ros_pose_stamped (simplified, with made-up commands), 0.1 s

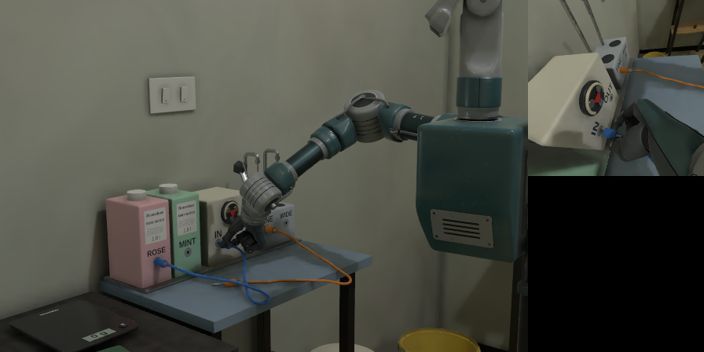R 664 -47 64, 73 21 -65, -3 -94 -34, 3, tips 14 35 124, 18 61 125, 7 45 62, -10 43 56, -22 42 51. Base. Camera -349 1140 511, 60 -78 -18, -80 -60 -1
pose: {position: {x: 0.6643, y: -0.0466, z: 0.0645}, orientation: {x: -0.906, y: 0.082, z: -0.387, w: 0.152}}
gripper: {position: 0.0034}
thumb: {thumb_x: 0.0142, thumb_y: 0.0347, thumb_z: 0.1238}
index: {index_x: 0.0178, index_y: 0.0612, index_z: 0.1251}
middle: {middle_x: 0.0067, middle_y: 0.0450, middle_z: 0.0624}
ring: {ring_x: -0.0099, ring_y: 0.0430, ring_z: 0.0556}
little: {little_x: -0.0221, little_y: 0.0418, little_z: 0.0509}
base: {forward: 0.0000, left: 0.0000, turn_left: 0.000}

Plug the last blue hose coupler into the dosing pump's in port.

pose: {position: {x: 0.6704, y: -0.0460, z: 0.0672}, orientation: {x: -0.903, y: 0.083, z: -0.392, w: 0.158}}
gripper: {position: 0.0000}
thumb: {thumb_x: 0.0192, thumb_y: 0.0643, thumb_z: 0.1099}
index: {index_x: 0.0213, index_y: 0.0311, index_z: 0.1100}
middle: {middle_x: 0.0066, middle_y: 0.0448, middle_z: 0.0627}
ring: {ring_x: -0.0103, ring_y: 0.0425, ring_z: 0.0557}
little: {little_x: -0.0215, little_y: 0.0415, little_z: 0.0509}
base: {forward: -0.0001, left: 0.0000, turn_left: 0.000}
